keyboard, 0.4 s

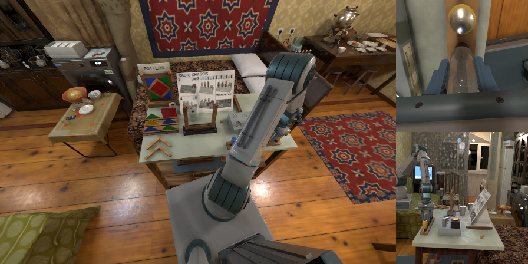R 459 678 468, 0 100 1, 22 1 -98, 35. Base. Camera 767, 0 81 59, 100 0 0

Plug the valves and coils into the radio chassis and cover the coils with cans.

> r10 x10
